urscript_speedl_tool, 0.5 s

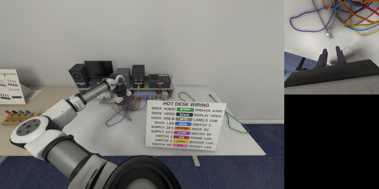R -103 517 411, 18 97 -16, 68 0 73, 28. Base. Head 0 43. Camera 642, 0 68 73, 100 0 0

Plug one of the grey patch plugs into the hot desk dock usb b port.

speedl(in_tool([0.052, -0.004, 0.078, 0.29, -0.01, 1.17]), a=5)
rq_move(190)
set_base([0.000, 0.000, 0.000])
set_head([0.00, 0.00])
